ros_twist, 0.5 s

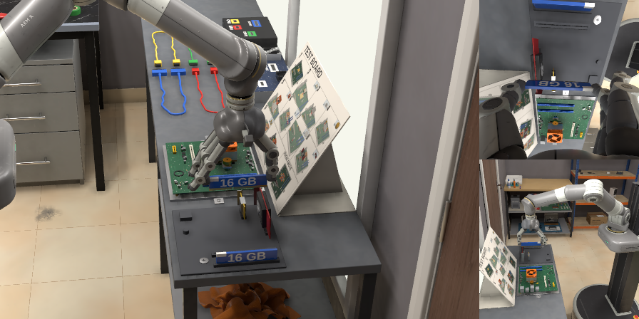R 648 -52 136, 0 -1 -100, -100 9 0, 125, tips 0 -76 177, 30 105 172, 0 73 179, -30 98 175. Camera 272 -1519 1106, 21 83 -52, 97 -23 3

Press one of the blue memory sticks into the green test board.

twist: {linear: {x: 0.027, y: 0.248, z: -0.051}, angular: {x: 0.01, y: 0.00, z: 0.00}}
gripper: {position: 0.110}
thumb: {thumb_x: 0.000, thumb_y: 0.000, thumb_z: 0.000}
index: {index_x: 0.000, index_y: 0.000, index_z: 0.000}
middle: {middle_x: 0.000, middle_y: 0.000, middle_z: 0.000}
ring: {ring_x: 0.000, ring_y: 0.000, ring_z: 0.000}
